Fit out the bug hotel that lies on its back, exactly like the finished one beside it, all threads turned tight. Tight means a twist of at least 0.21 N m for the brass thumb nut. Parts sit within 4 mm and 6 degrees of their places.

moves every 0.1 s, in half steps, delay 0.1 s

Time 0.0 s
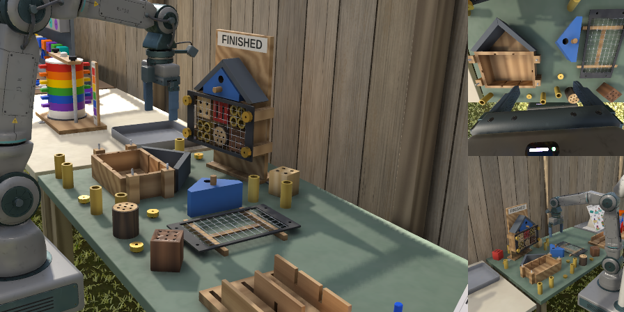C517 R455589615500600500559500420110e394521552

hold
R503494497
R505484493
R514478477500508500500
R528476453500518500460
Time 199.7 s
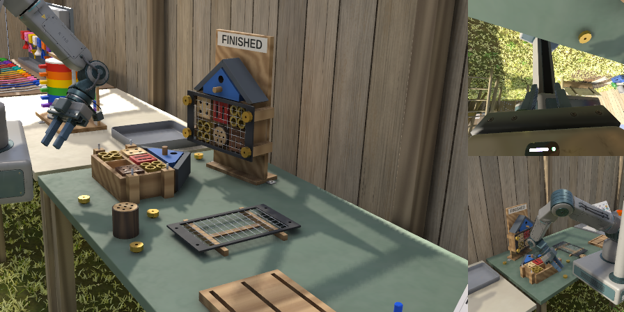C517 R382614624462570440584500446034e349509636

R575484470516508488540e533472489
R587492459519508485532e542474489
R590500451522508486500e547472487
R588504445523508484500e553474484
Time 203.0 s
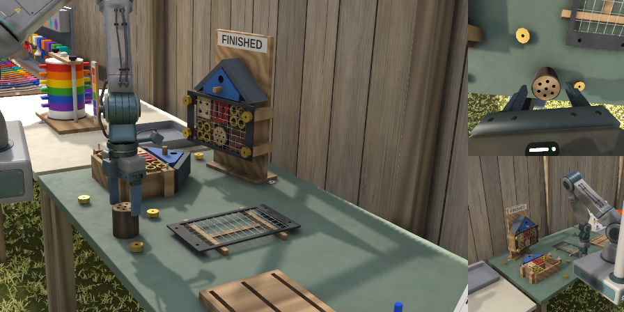C517 R440633567500600500567500426078e423494598

R500500500500500500474
hold
hold
hold
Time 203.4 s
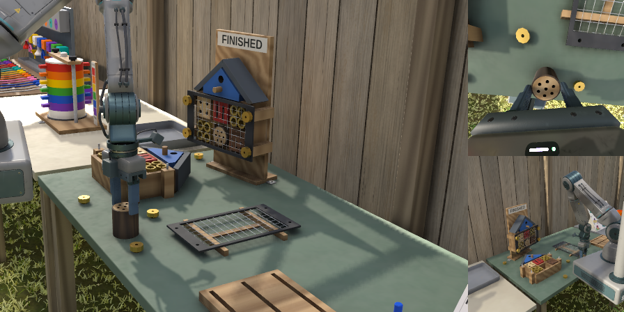C517 R440633567500600500567500426059e423495599

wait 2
R500490500500500500490
R501476501
R503454506500498500500
R506438516
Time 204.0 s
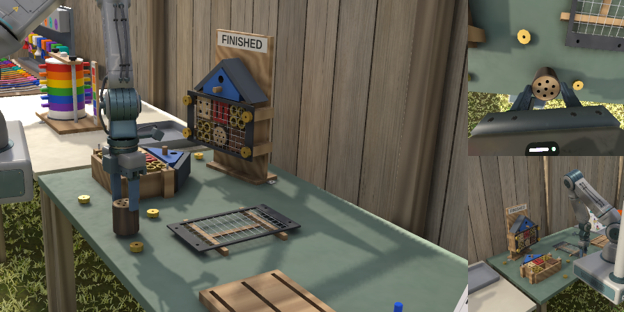C517 R440630567500600500567500426059e421492598

R512432540500492500500e424458520
R518436565500486500500e417470537
R518446586500482500500e419482541
R512454594500480500500e424488539
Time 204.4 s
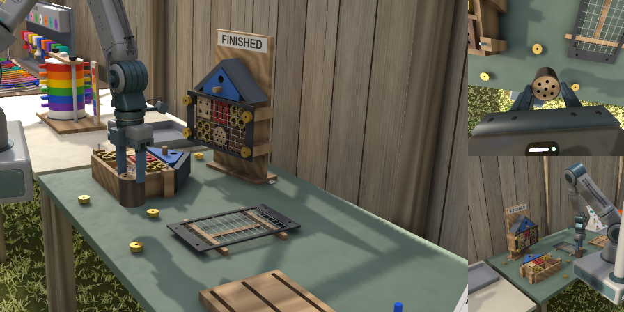C517 R443616577500600500573500431059e406483601

R503460599500480500500
R496466603500478500500
R489472604500478500500
R481472604500478500500e439500522
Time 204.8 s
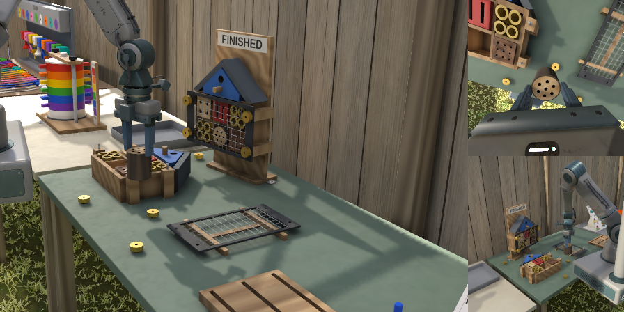C517 R444608599500600499583500444059e391481608

R474474602501478499500e441502521
R469478600501476499500e445502517
R462482599501476501500e450504516
R454484595501478501500
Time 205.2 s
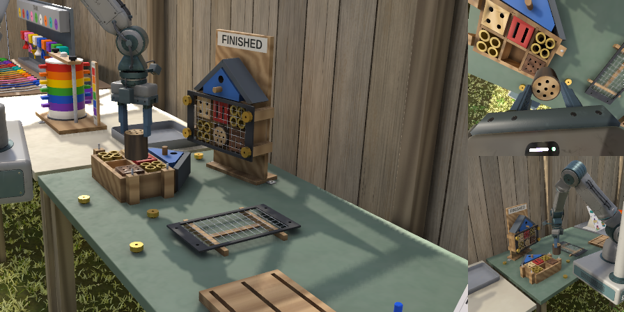C517 R438603620501600500591499459059e378481613

R447492588500478500500
R446502578500480500500
R455514557500486500500
R464526538501490501500e481516517
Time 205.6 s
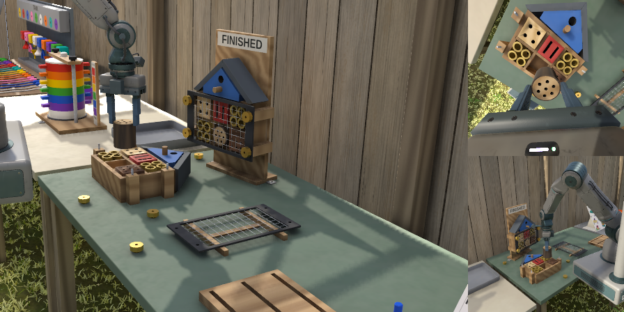C517 R427602638500600499596500473059e368483616

R479538519
R491546505
R500536500
R500522500
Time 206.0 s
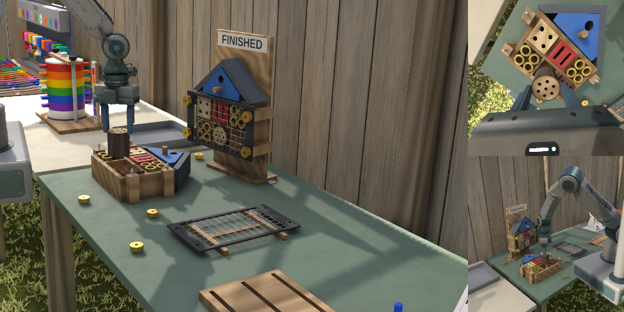C517 R423611642500600500597500476059e367487620

R500510500
hold
hold
hold
hold
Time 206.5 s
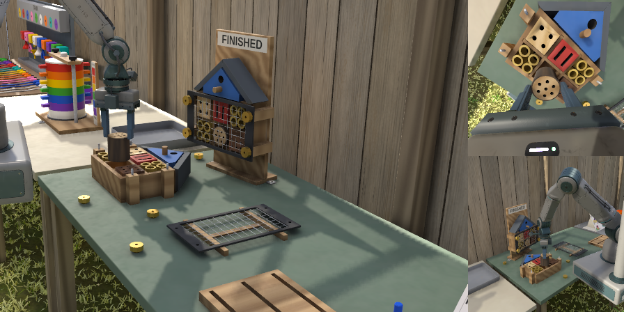C517 R423613642500600500597500476059e369488622

hold
R501502499
R501504499
R501508501
R501508501
R500508500
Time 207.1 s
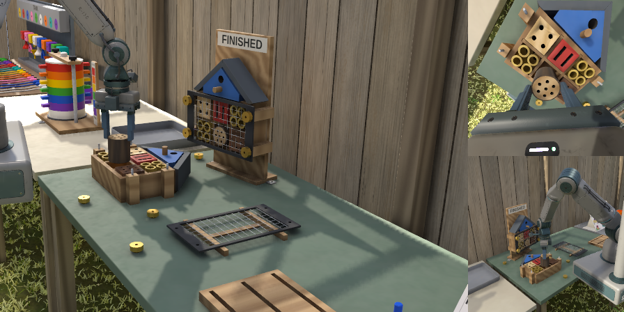C517 R423614642500600500597500476059e369489622

R501508499
R501508499
R500506500
R500508500
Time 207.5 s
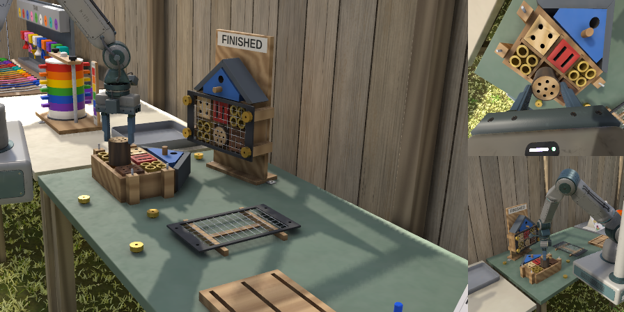C517 R423616642500600500597500476059e370490623

R500510500
R500510500
R500506500
R499502499
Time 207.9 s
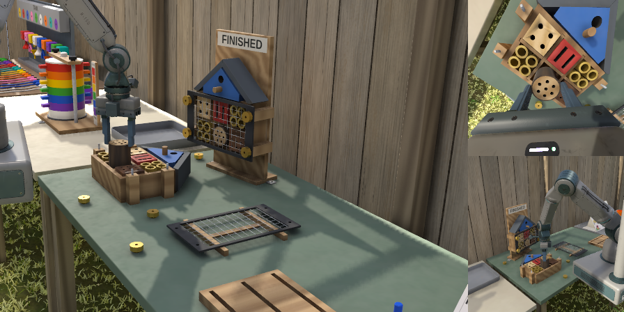C517 R423618642500600500597500476059e371491624

hold
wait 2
R500504500
R500512500
R500524500
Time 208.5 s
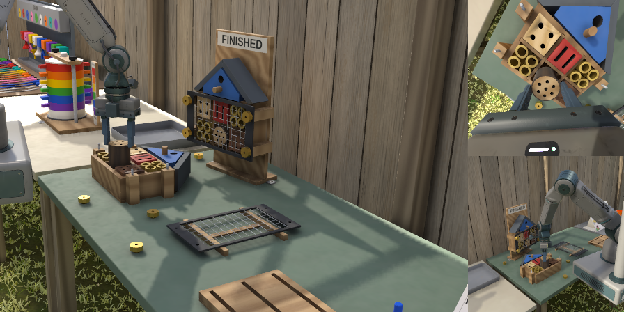C517 R423619642500600500597500476059e371491624

R501532499e509522519
R500538500e510524520
R500538500
R501532499
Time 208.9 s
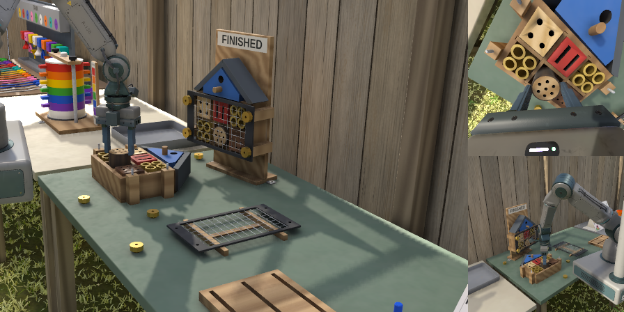C517 R423625642500600500597500476059e374496628

R499524499
R499516499
R500510500
hold
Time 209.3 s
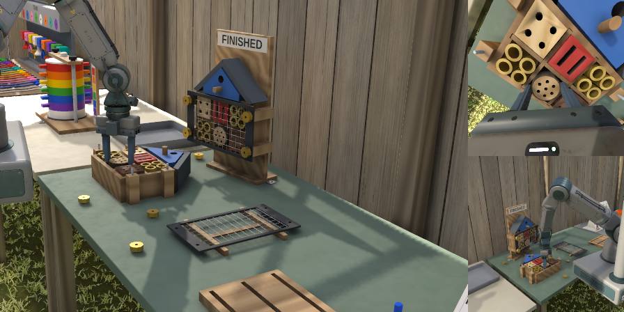C517 R423631642500600500597500476059e377499630

R500500500
hold
hold
R500500500500500500510
R500500500500500500505
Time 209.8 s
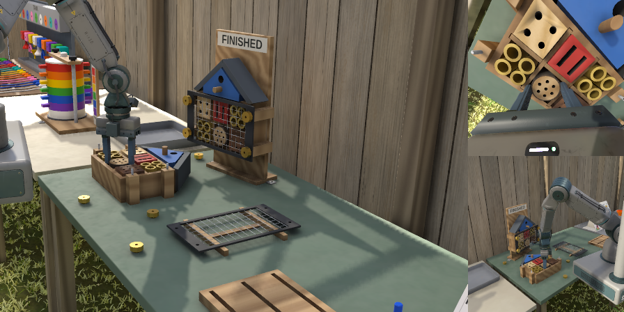C517 R423631642500600500597500476059e377499630

hold
hold
R500494500
R500484500
R500466500
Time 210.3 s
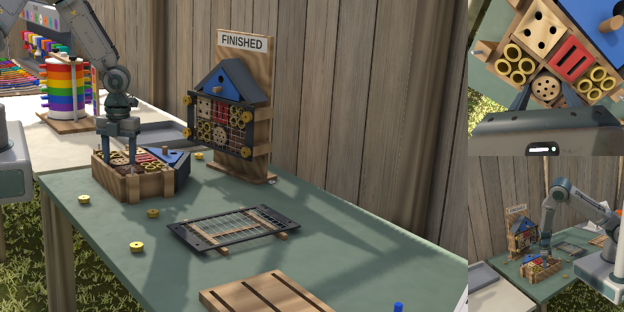C517 R423631642500600500597500476064e377499630

R499446499
R502438493
R509444483500498500500e480468475
R523460466500496500500
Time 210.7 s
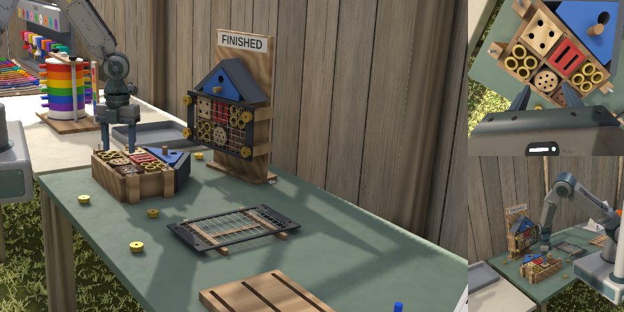C517 R423621642500600500597500476064e373492625

R537478442500494500500
R551494422500492500484
R557504411499490499500
R557512408499488499500e569494475
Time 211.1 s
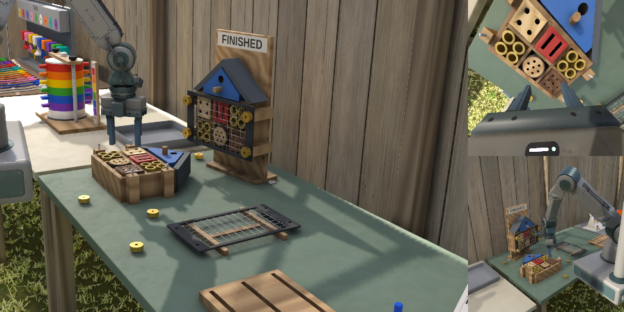C517 R431616630500600500598500480048e378487619

R557516405499488501500e575502475
R559520407499490501500e579506471
R559522407500490500500e581508464
R557522408500490500500e581510462
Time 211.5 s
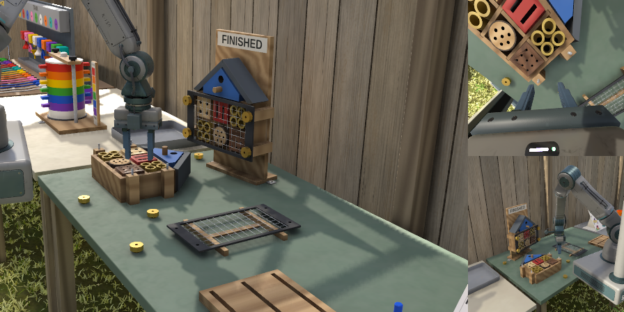C517 R443619611500600500599500489048e395487613

R556524407500488500500e581514459
R557526408499488499500
R557530408499490499500
R552532415500490500500
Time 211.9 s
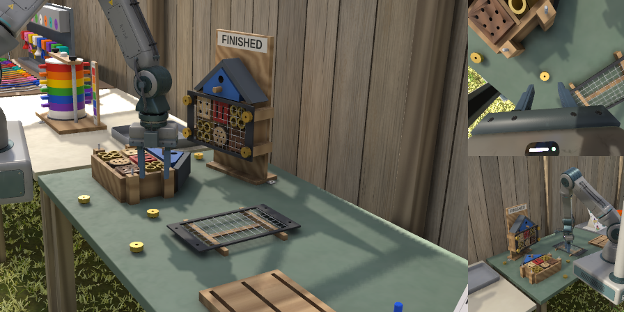C517 R455624591500600500600500497048e412490604

R549534420500490500500
R540538434500492500500e560532462
R528540453500494500500
R517536474
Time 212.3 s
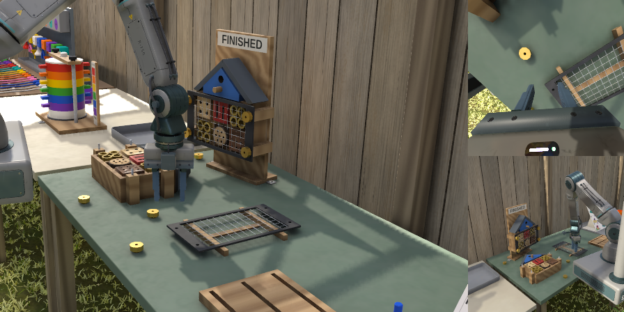C517 R466632574500600500600500504048e428496593

R508526488
R503516494
hold
hold
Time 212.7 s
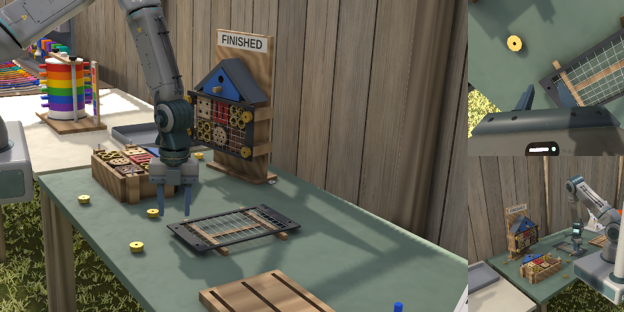C517 R468638570500600500600500505048e433501590

hold
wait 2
R501506501
R501514501
R501524501
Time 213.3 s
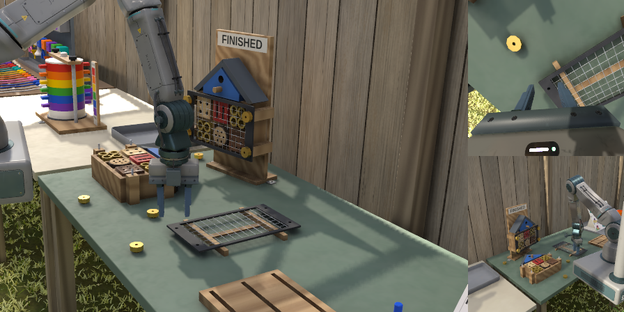C517 R468638571500600500600500505048e434501590

R501530501
R501524501
R500514500
R500506500
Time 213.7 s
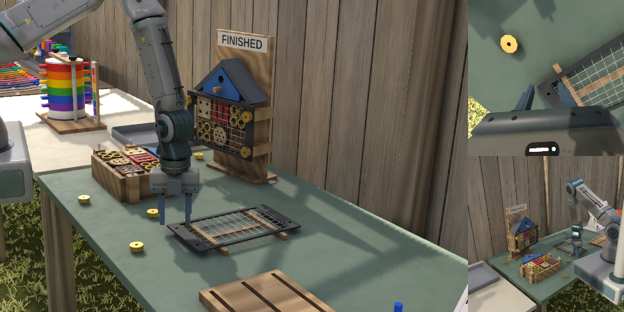C517 R468644571500600500600500505048e437505589

R500504500
hold
hold
R500502500500500500460
R500502500500500500460
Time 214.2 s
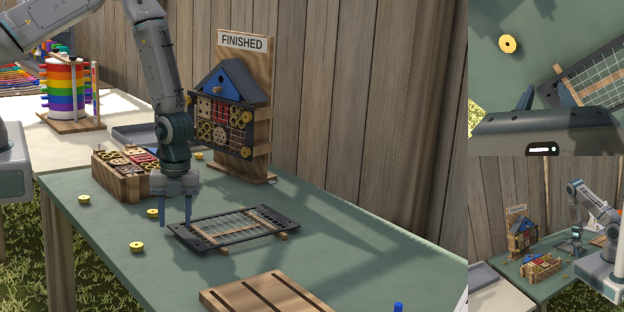C517 R468644571500600500600500505047e438505588

R499502501500500500460
R499502501499500501490
R499502501499500501490
R500502500500500500490
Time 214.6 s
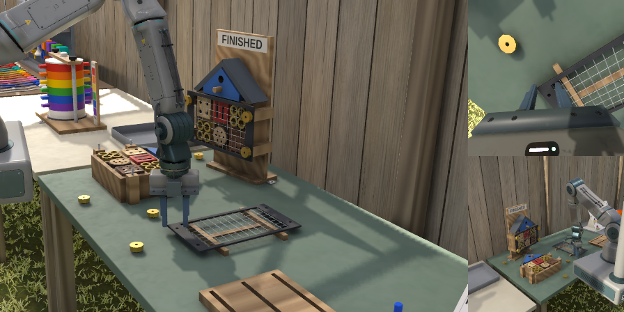C517 R468644571500600500600500505036e437505588

hold
hold
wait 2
R500490500
R499476501
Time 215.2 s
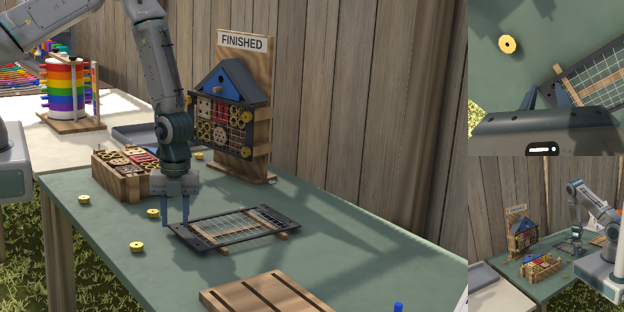C517 R468644571500600500600500505036e437505588

R498454507e468470521
R493438517499504499500
R488432540499516499500
R478440563501526499500
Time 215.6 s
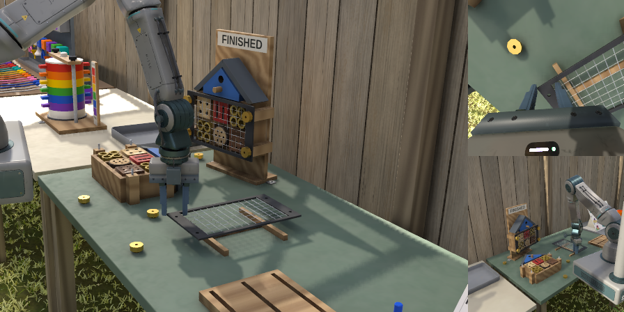C517 R468636573500600500600500504036e431500593

R473452578501532499500
R472464585500536500500e429486564
R470474589500538500500e427496566
R469480590501536499500e429500559
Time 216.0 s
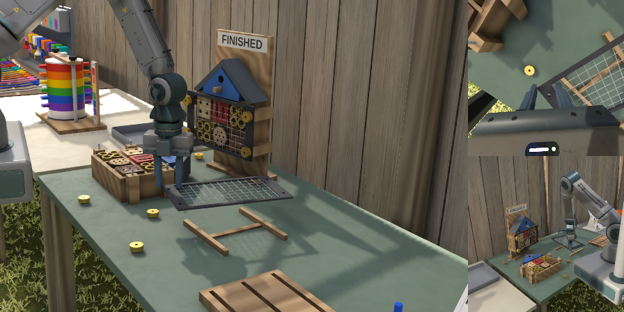C517 R462625588500600500598500480036e416494605

R469482590501536499500e431500552
R468482593501538499500e431504549
R468486593500538500500
R468486593499536499500
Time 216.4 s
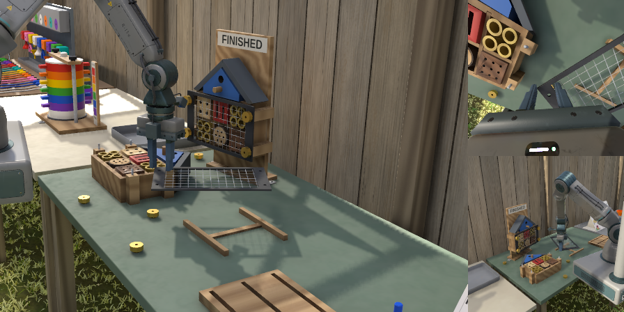C517 R455621607500600500589500454036e401494617

R468488593500536497500
R467488595501536499500e433518539
R467490592501538499500e436524539
R467492592500538500500e440526535
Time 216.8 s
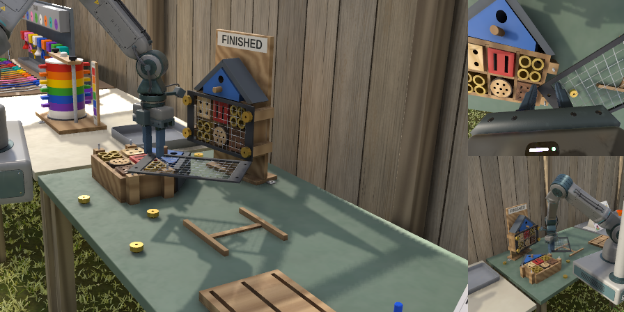C517 R448618627500600500572500431036e387497626

R468492593500536500500e443528530
R468492593501536499500e446530527
R467494592501538499500e451532526
R469496590500538500500e458534525
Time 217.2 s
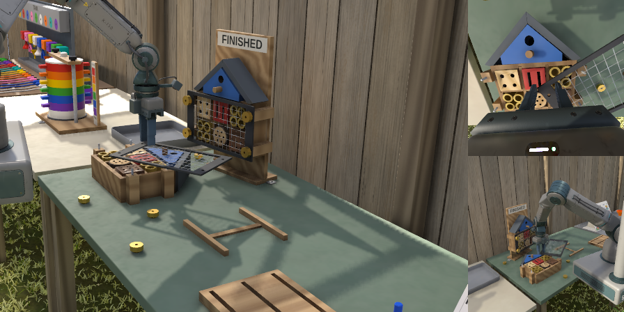C517 R442617647500600500550500414036e374504633

R467498589500536500500e462538524
R469500588501536499500e466540522
R470504581501534499500
R475510574500532500500
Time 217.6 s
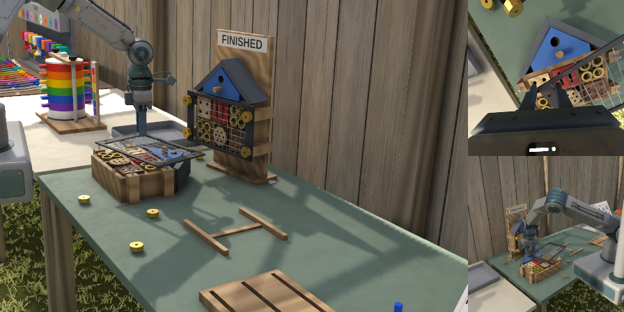C517 R435616667500600500524500403036e366512638

R480516561500526500500
R484522544500518500500
R490520525500510500500
R497516511
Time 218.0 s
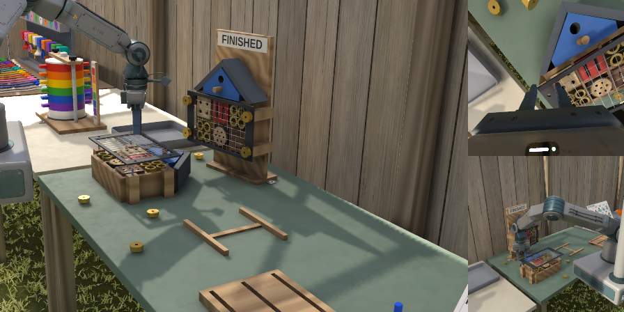C517 R430620680500600500505500400036e363519642

R500510503
hold
hold
hold
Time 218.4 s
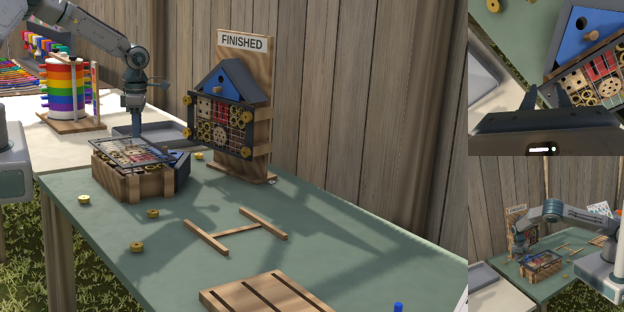C517 R430622682500600500503500400036e364521642

hold
R499498499497500500500
R500500497
R500504497
R500508497499500501500
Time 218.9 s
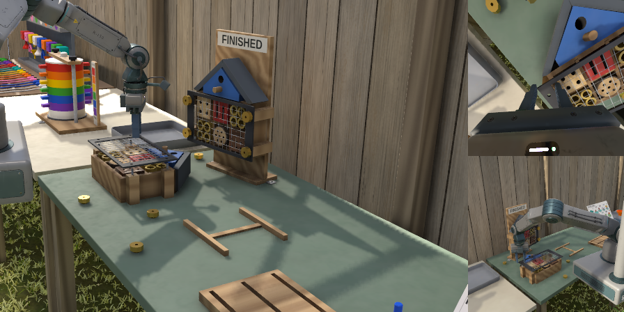C517 R430622682500600499503499400036e364521642

R501508499
R501506499
R501506499e496510504
R500508497
